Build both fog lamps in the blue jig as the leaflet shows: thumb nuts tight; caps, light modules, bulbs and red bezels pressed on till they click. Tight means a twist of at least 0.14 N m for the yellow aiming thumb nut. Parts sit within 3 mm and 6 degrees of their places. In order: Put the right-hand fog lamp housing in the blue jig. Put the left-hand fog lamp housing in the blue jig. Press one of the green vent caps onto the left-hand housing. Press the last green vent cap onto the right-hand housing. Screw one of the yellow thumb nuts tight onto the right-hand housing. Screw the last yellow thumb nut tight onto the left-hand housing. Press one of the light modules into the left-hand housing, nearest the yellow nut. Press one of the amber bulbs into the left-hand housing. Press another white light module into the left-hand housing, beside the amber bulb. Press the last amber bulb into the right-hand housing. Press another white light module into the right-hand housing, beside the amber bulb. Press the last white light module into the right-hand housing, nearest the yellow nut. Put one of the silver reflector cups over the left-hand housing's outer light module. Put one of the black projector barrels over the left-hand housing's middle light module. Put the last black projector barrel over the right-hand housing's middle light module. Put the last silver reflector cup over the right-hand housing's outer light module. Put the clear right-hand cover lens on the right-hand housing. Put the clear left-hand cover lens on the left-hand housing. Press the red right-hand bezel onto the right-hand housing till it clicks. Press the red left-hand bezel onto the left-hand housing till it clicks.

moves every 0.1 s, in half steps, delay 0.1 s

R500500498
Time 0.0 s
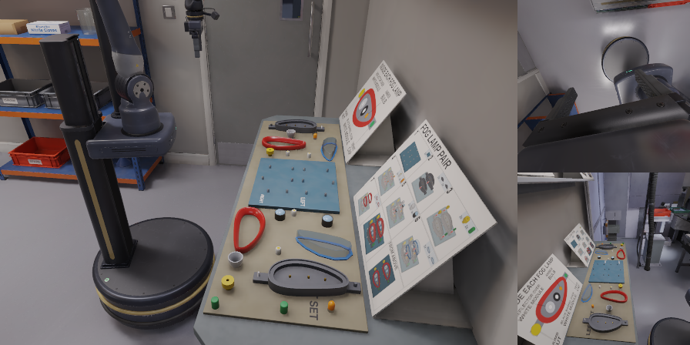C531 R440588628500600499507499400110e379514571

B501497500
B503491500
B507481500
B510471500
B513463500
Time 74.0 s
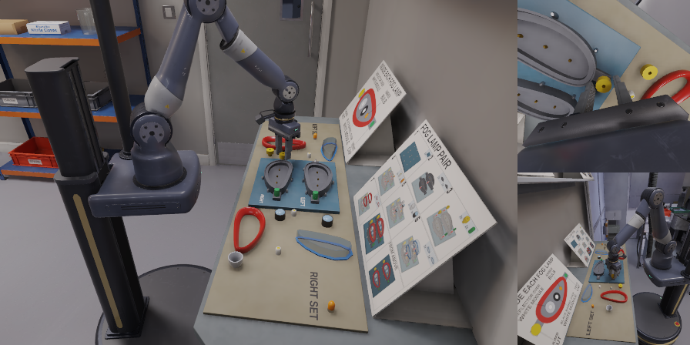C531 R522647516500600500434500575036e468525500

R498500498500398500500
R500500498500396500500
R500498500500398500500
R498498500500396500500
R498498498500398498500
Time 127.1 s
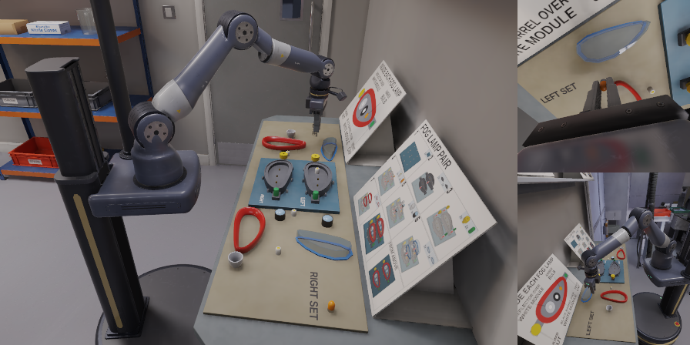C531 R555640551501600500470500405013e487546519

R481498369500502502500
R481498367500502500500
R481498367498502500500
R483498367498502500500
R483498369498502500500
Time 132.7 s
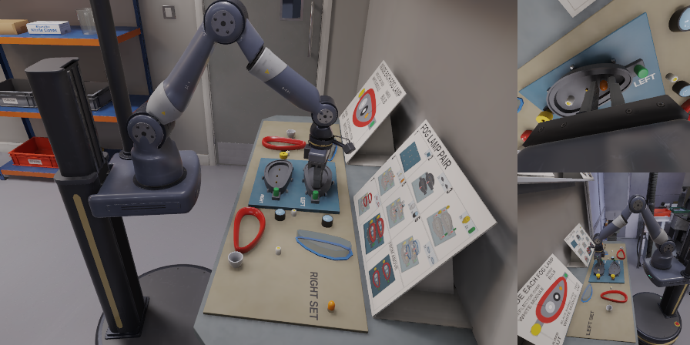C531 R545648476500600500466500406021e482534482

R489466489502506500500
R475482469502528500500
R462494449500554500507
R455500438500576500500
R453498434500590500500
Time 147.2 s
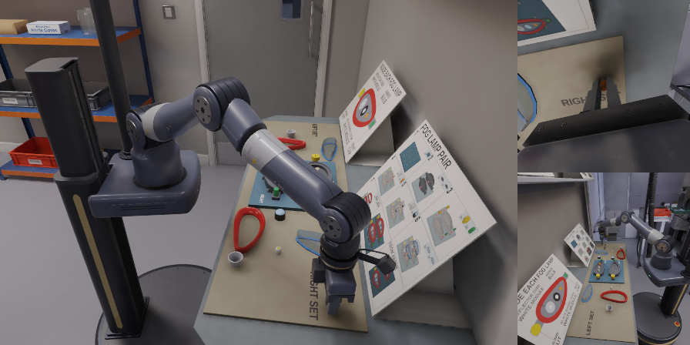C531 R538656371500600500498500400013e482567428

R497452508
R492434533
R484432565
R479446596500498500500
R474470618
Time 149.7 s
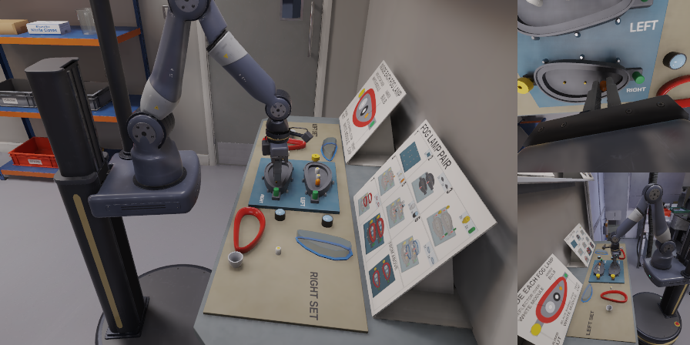C531 R515647481500600500507500400013e462522485

hold
R500500498
R500502496
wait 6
R496502502
R496504504
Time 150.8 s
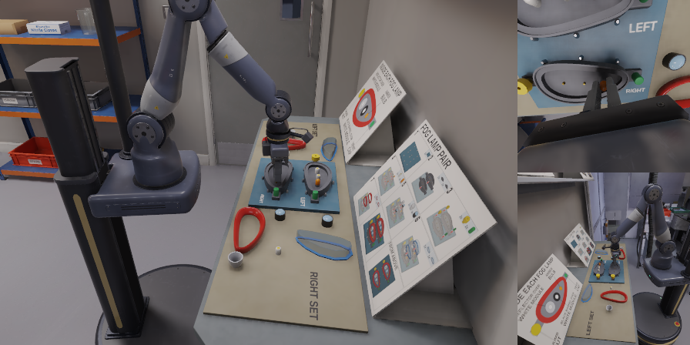C531 R515647480500600500507500400013e463522484

R496506504
R498508502
R498512498
R498516498
R498520498
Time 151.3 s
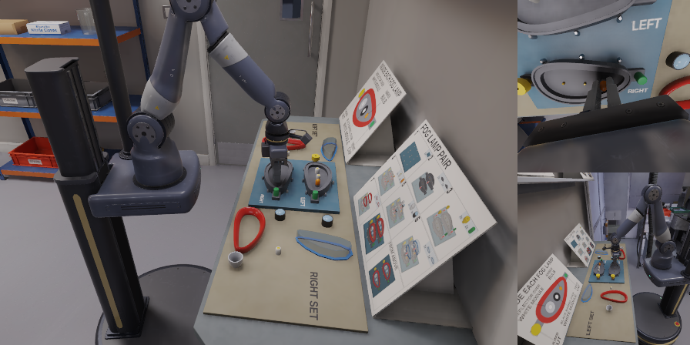C531 R514649481500600500507500400013e464522485

R498522498
hold
hold
R498508498
R498500498
R498496498
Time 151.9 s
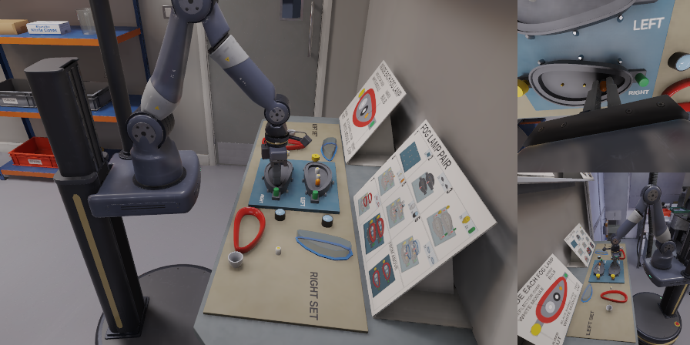C531 R514650481500600500507500400013e465523484

R498490498
hold
hold
hold
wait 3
R498502500
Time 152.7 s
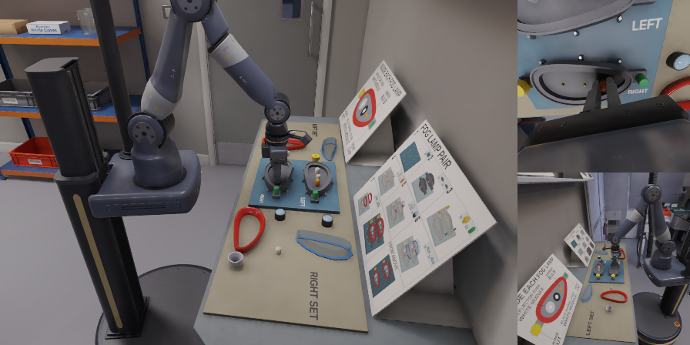C531 R514649481500600500507500400013e464522484

R498508500500500500510
R498506500500500500508
hold
hold
hold
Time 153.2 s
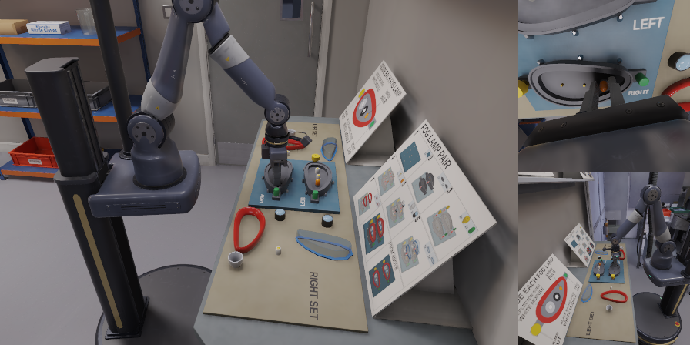C531 R514650481500600500507500400021e465523484

hold
R500488498
R498474498
R498456498
R499446494
R498460470
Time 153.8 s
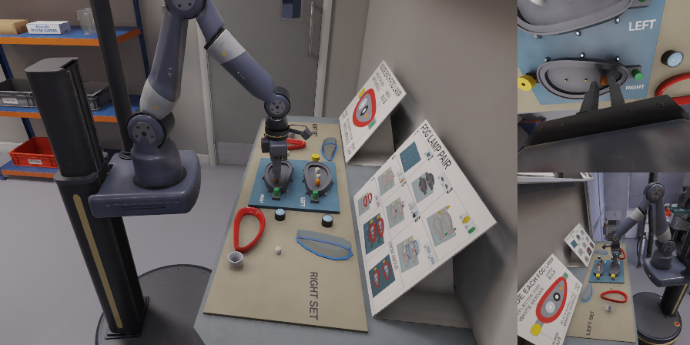C531 R514643481500600500507500400021e460521485

R497482439500502500500
R497494407500506500500
R497498385500508500507
R496500375500508500500
R495500371498510500500
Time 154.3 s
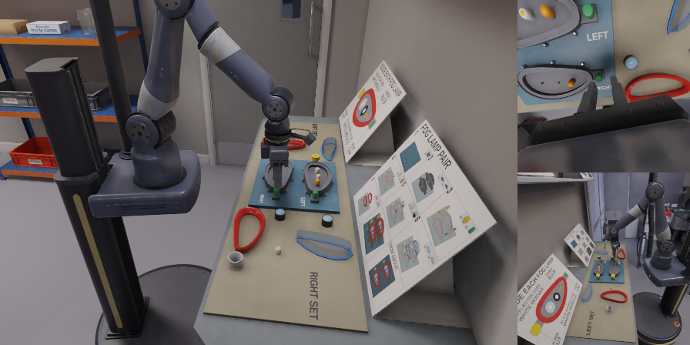C531 R514639459500600501503501400028e457520478

R493500372498510502500
R495500373498510502500
R497502373498510500500
R496506377498510500500
R496524399498508500500
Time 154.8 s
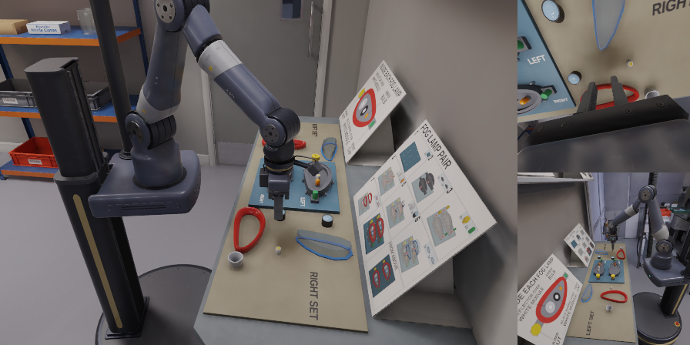C531 R513639424500600501493501400028e460525463

R496540427
R498540462
R499532488
R500516500
R500504502
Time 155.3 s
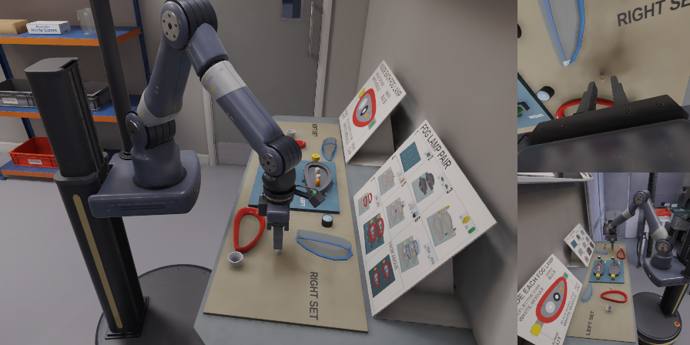C531 R512648411500600500491500400028e465531452

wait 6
R500498502
hold
R498500502
hold
hold
hold
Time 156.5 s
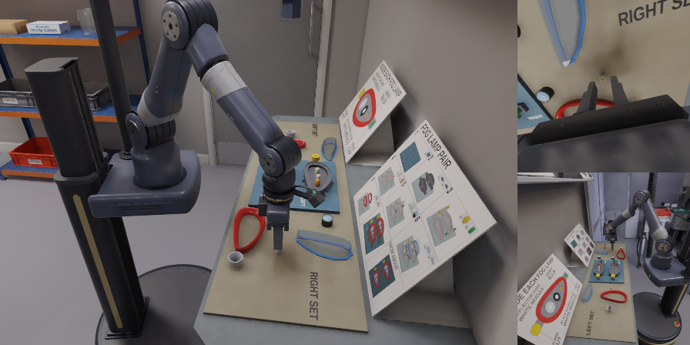C531 R512648411500600500491500400028e466532452

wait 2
R502506502
R502514504
R502524504
R500532502
R498530502
R498520500
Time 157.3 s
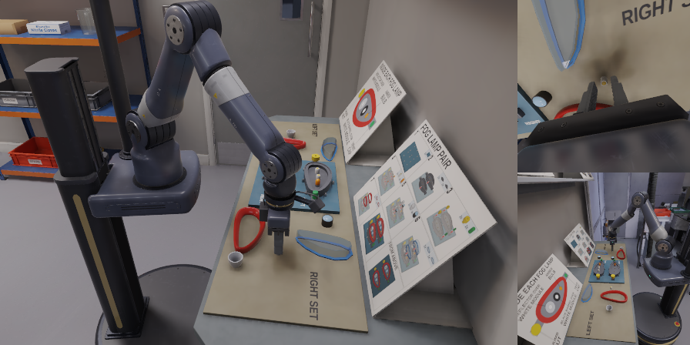C531 R513653412500600500491500400028e468534450

hold
R500500500
R500498500500500500479
hold
hold
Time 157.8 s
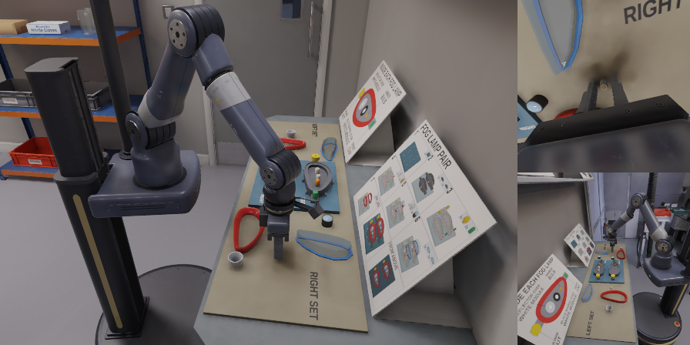C531 R513656412500600500491500400027e469535449

hold
hold
hold
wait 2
R500486502
R500470504
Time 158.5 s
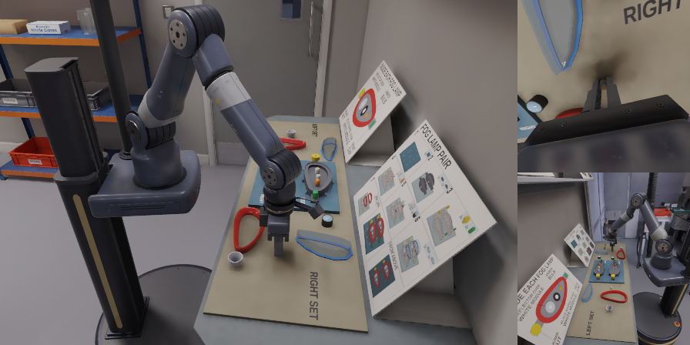C531 R513656412500600500491500400013e469535449

R498448516
R500434536
R502440573
R502458607500502500500
R504478625
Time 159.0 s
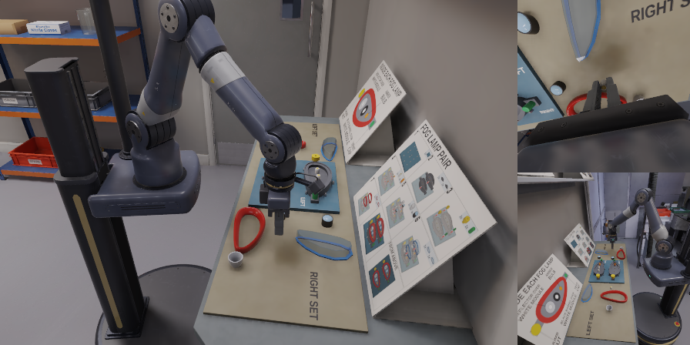C531 R513643420500600500491500400013e463527458

R503492629502502500500
R505498631
R505500631502502500500
R503500633502504500500
R503500629
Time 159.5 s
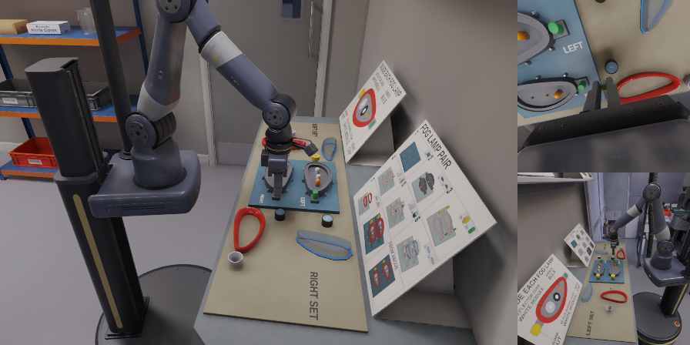C531 R514640455500600499489499401013e458521475

R504500625502502500500
R504502617
R504516589
R501528561
R500532530
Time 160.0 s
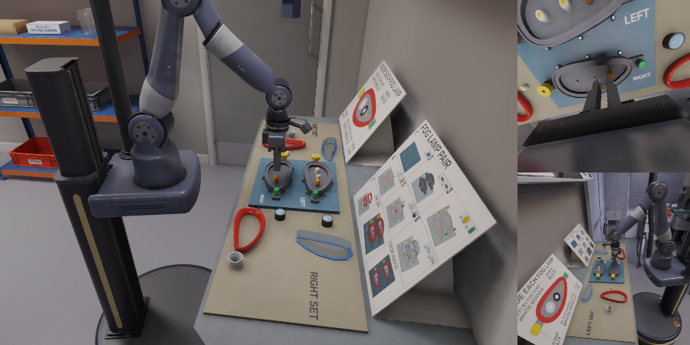C531 R515641487500600499487499401013e458520487

R501528510
R500518500
hold
hold
hold
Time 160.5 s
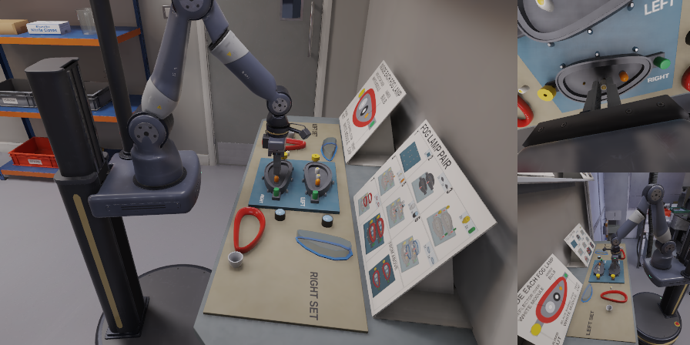C531 R515647490500600500487500401013e463522489

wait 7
R500502496
R500506496
R500508498
R498508500
R498510500
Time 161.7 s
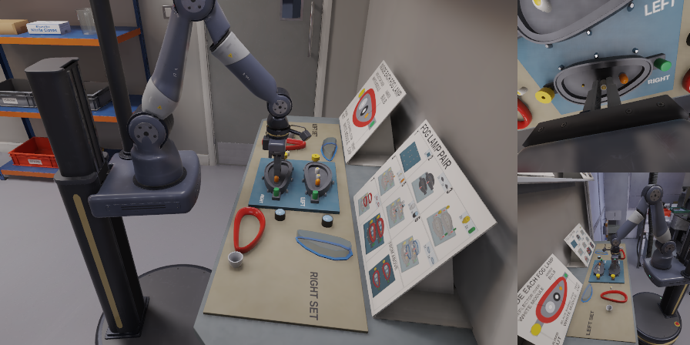C531 R516649490500600500487500401013e464523488

R498514500
R498518500
R498522500
hold
hold
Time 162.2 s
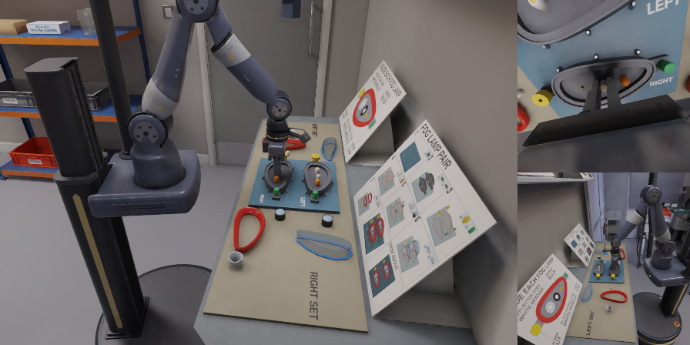C531 R516650490500600500487500401013e466523489

R498506500
R498500500
R498494500
R498490500
R498490498
hold
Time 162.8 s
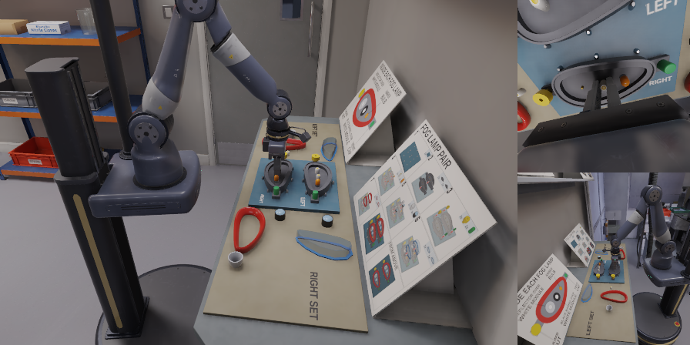C531 R515650490500600500487500401013e465523489

hold
hold
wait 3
R498504500
R498508500500502500510
R498506500500502500509
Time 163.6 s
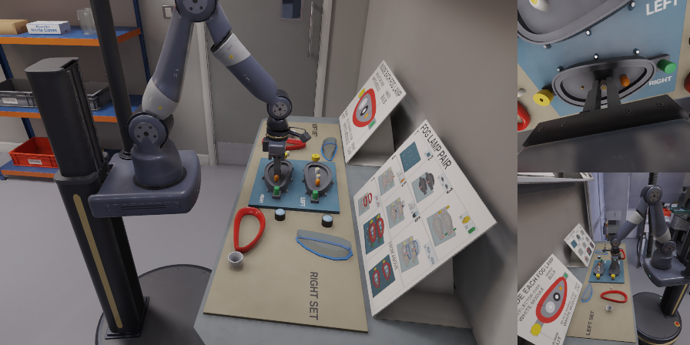C531 R516650490500600500487500401013e465523489

hold
hold
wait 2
R498478500
R500458502
R503454510
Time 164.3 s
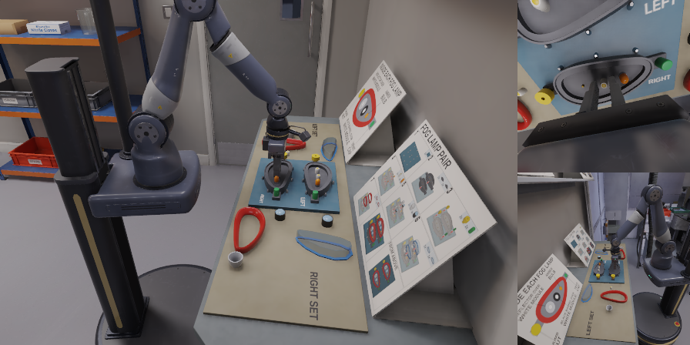C531 R515648490500600500486500401022e464523489

R505462525
R514478556
R521492583500498500506
R526500606
R527500614502500500500
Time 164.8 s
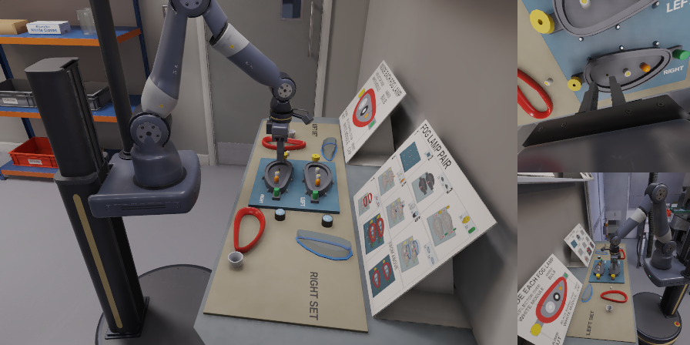C531 R519641504500600499487499401028e461521493

R529500618
R527502612
R521516593
R516530566
R510532535
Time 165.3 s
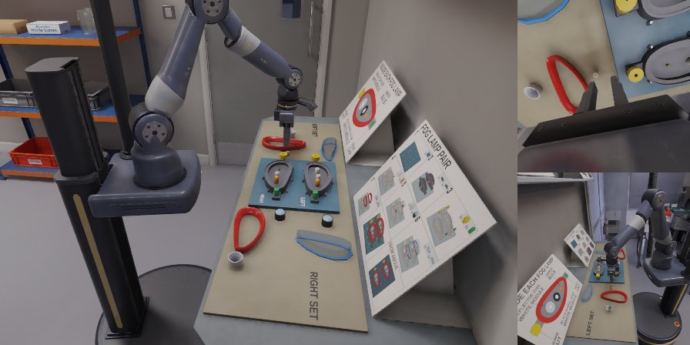C531 R526643533500600499486499401028e468527506

R503526510
R498514498
hold
R498500498
hold
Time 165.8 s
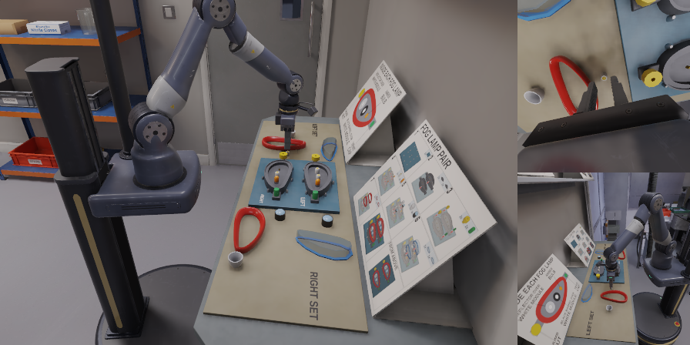C531 R527648536500600500486500401028e472530510

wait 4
R500514498
R502530496
R500536496
R500530498
R498518498
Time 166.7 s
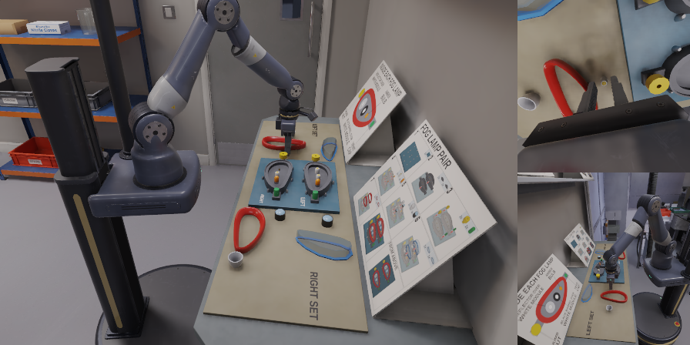C531 R527654536500600500486500401028e475533511

hold
R498500498
R498498498500500500479
hold
hold
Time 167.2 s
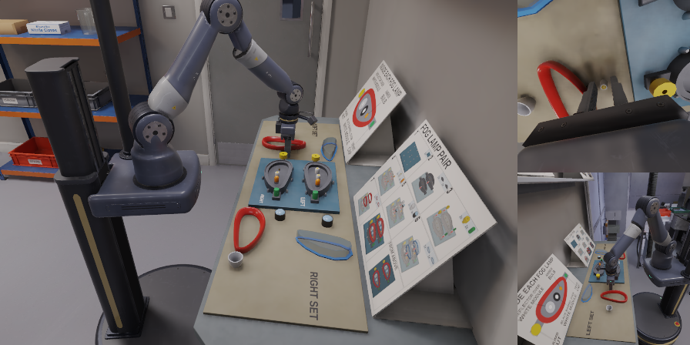C531 R527656536500600500486500401023e477534512

hold
hold
hold
R500486500
R498470496
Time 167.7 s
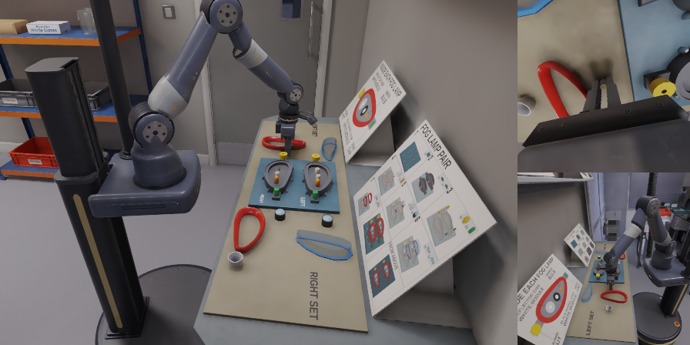C531 R527656536500600500486500401013e476534512

R494444483
R488428464
R480438427
R470460394
R466480379
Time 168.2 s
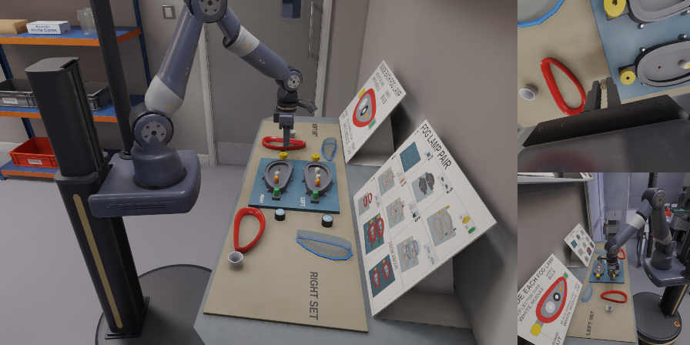C531 R524642524500600500486500401013e467526504

R468496381
R475514406
R481526437498500500500
R492532469
R497530490
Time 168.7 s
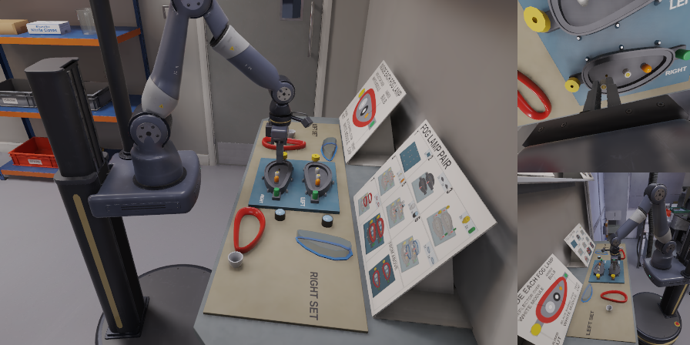C531 R518644501500600500486500401013e462522493

R500518498
hold
hold
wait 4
R498504498
R498508498
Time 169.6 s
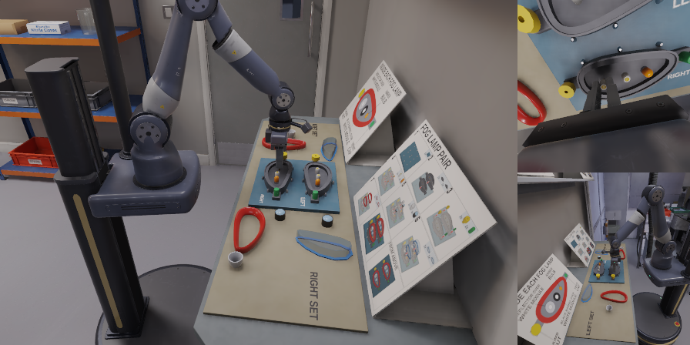C531 R518647500500600500486500401013e464523493

R498508498
R498508498
R498512498
R498516498
R498518498
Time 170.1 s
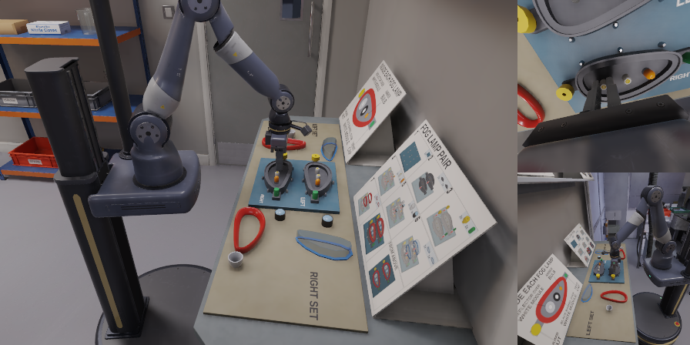C531 R518649500500600500486500401013e466524493

R498522498
hold
hold
R498508498
R498500498
R498494498
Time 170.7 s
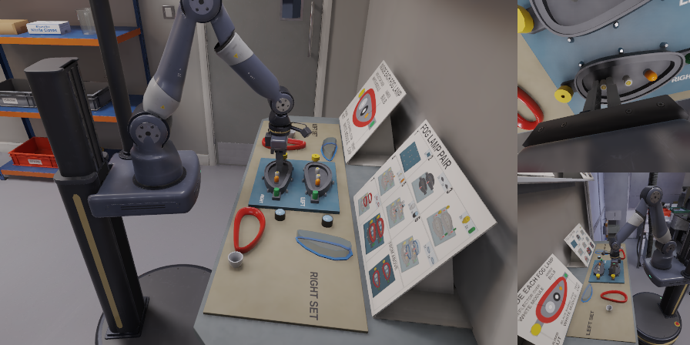C531 R518650500500600500486500401013e467524493

R498490498
hold
hold
hold
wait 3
R500502500
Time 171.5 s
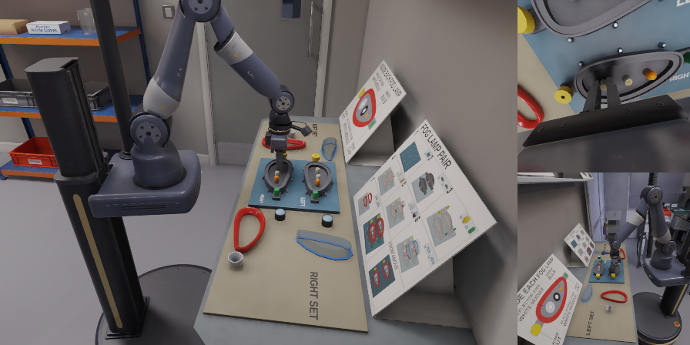C531 R518649500500600500486500401013e466524493

R500508500500500500510
R498506500500500500509
hold
hold
hold
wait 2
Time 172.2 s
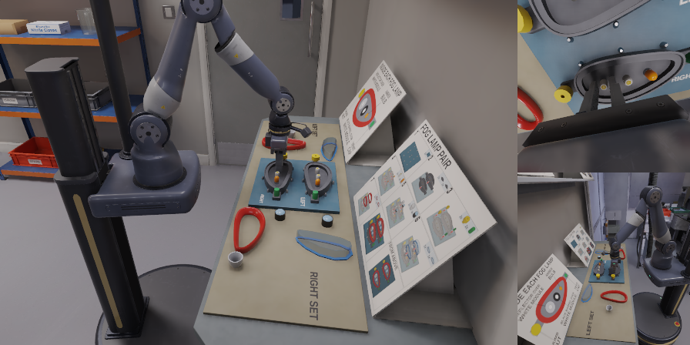C531 R518651500500600500486500401022e467524493

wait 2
R500486498
R500472500
R499458506
R502452516
R509468545500496500500
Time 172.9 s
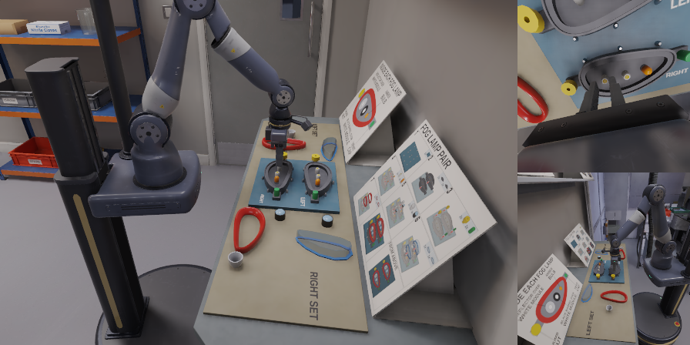C531 R518644501500600500486500401022e463522493

R515488578500490500527
R522498607500480500500
R524498622500472500500
R524500626502468500500
R525500628502466500500
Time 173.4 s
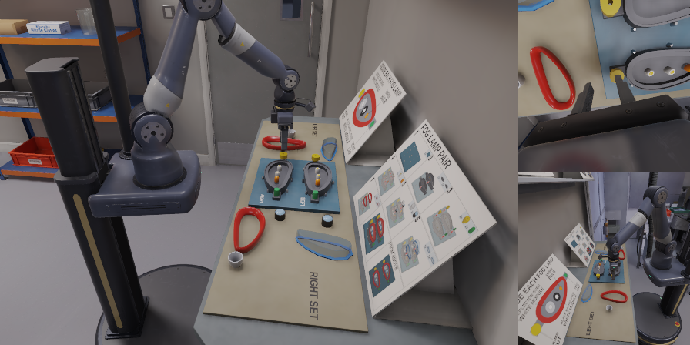C531 R523641527500600499503499400047e465524502

R525500628502464500500
R525498628502466500500
R526498626502468500500
R526502624500470498500
R520516603500478498500
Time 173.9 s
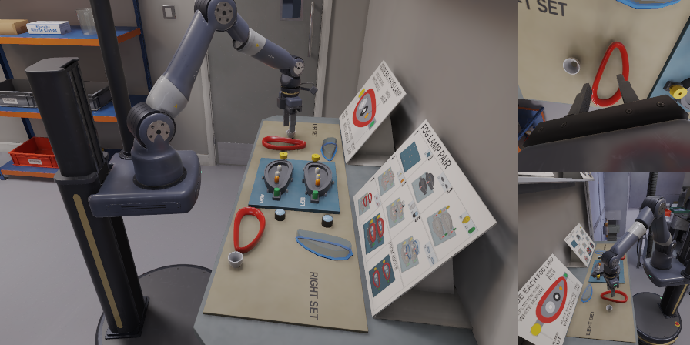C531 R530641562500600499534500406049e472534519

R513528576502488500500
R510530539
R503528512
R500516500
hold
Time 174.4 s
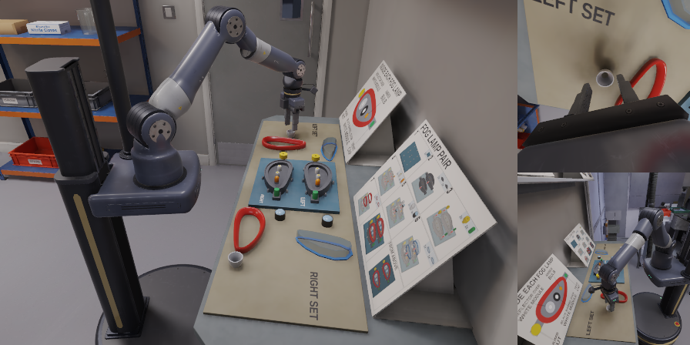C531 R533648576500600500542500409049e477544531

hold
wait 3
R498498496
hold
hold
hold
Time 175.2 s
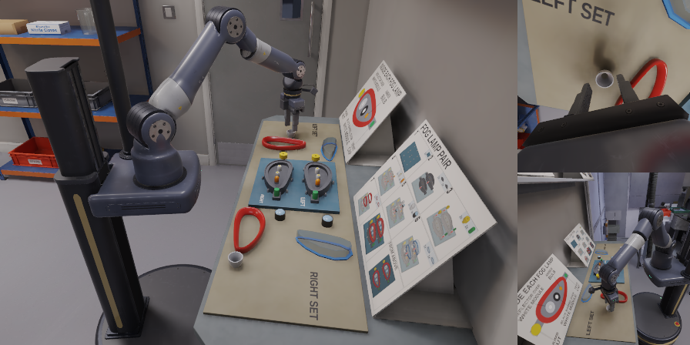C531 R533648576500600500541500409049e478544530

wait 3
R498508496
R498518496
R498522496
R500520498
hold
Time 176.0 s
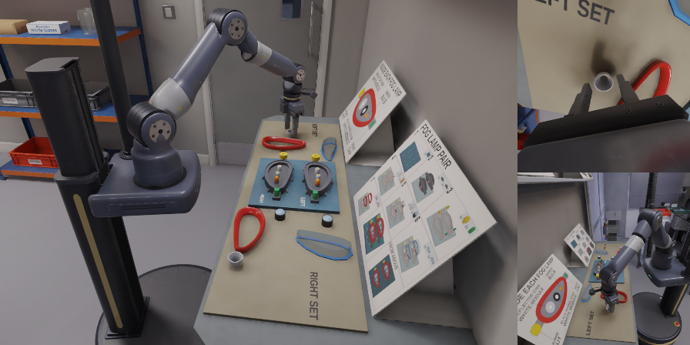C531 R533652575500600500541500409049e478546531

R498502498
R498498498
R498498498500500500476
hold
hold
hold
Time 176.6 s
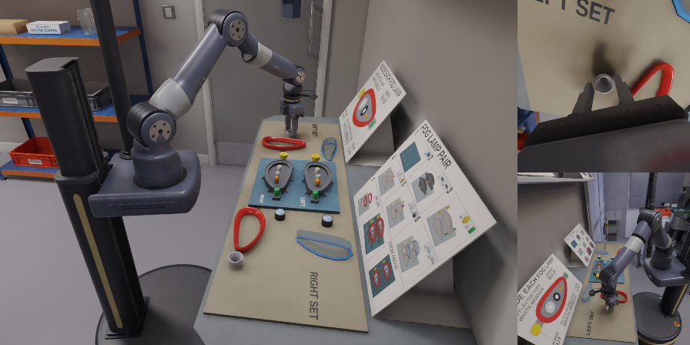C531 R533653575500600500541500409036e479547531

hold
hold
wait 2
R498486498
R498470496
R502450486
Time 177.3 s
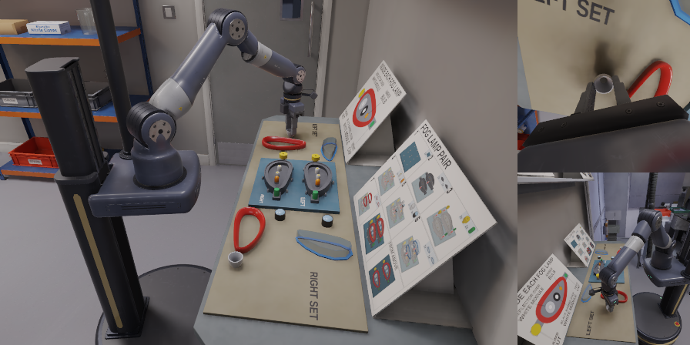C531 R533652575500600500541500409033e479546531

R506436468500498500500
R510438431500494500500
R516452399500488500500
R518474379500482500500
R521490376498476500500
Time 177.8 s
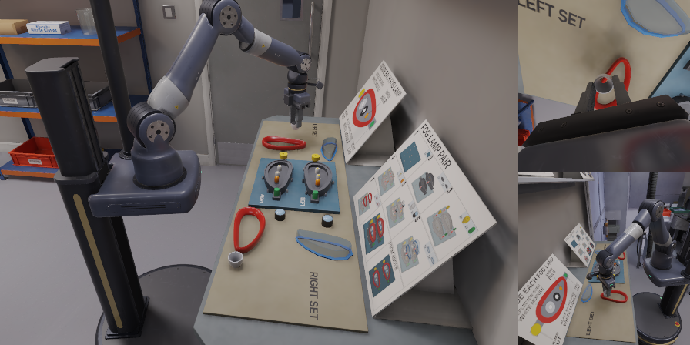C531 R537638558500600500547500412033e475537521

R521496374498474500500
R521498374500472500500
R521498376500472500500
R521500374498474500500
R521498374498474498500
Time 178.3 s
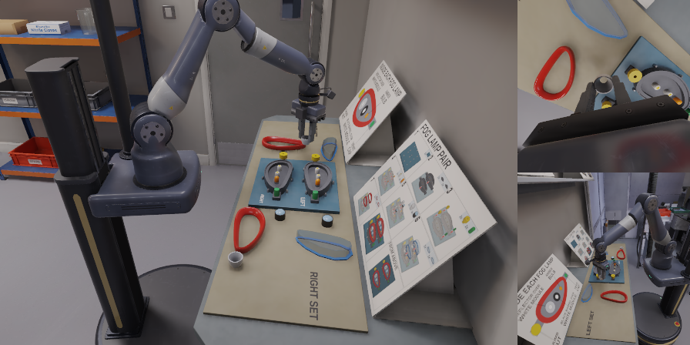C531 R543637525500600501568501427033e476531505

R518500377498476498500
R516504393498484500500
R514508417498490500500
R508516449
R503520478
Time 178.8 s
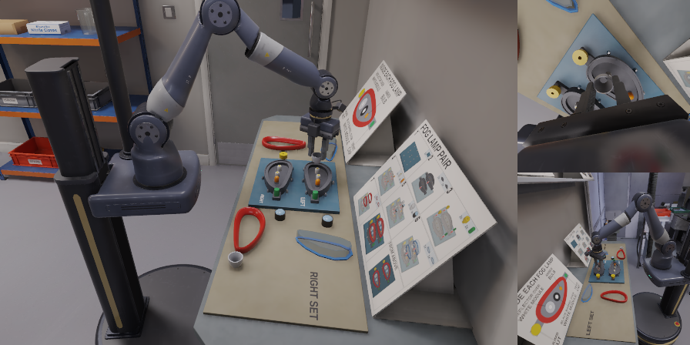C531 R547639497500600500579500439033e478531492

R500512496
hold
R498500500
hold
hold
hold
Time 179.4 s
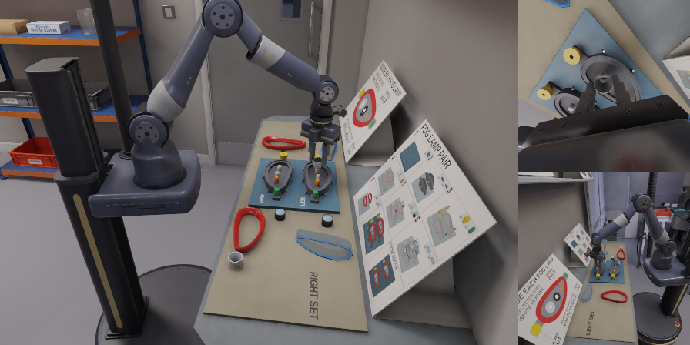C531 R548641495500600500579500439033e480532491

hold
hold
hold
hold
hold
R500498500
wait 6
R498504500
R496508498
R498510498
R498512498
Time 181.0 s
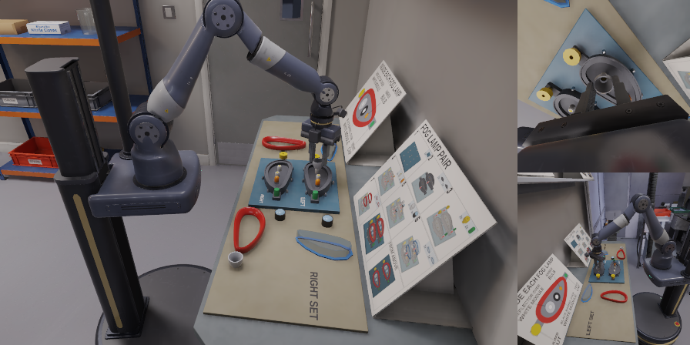C531 R548642496500600500579500439033e480533491

R498514500
R498516500
R498516500
R498514500
hold
